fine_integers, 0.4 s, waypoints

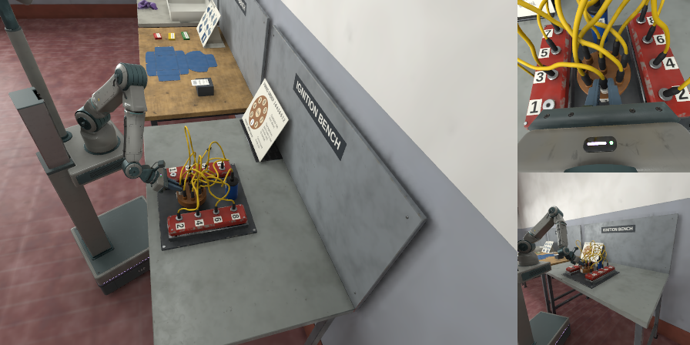R 221 -440 131, 68 -33 -65, -43 -90 0, 14. Base. Camera -189 -1344 1210, 50 50 -71, 76 -64 9
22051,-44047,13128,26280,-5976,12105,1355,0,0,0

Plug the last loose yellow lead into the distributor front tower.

22135,-43880,11504,26449,-6065,11889,0,-4,-1,-2
